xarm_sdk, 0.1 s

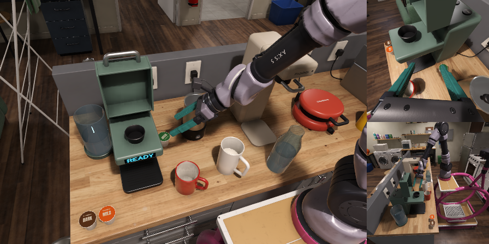R 596 228 1120, 28 64 -72, 88 -46 -7, 68. Camera 115 397 1661, 64 -26 -72, -32 -95 5
arm.set_servo_cartesian([596.4, 228.3, 1119.8, -174.5, -44.0, 58.6])
arm.set_gripper_position(723)

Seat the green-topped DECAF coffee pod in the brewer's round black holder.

arm.set_servo_cartesian([630.0, 225.6, 1081.3, -177.0, -40.9, 51.2])
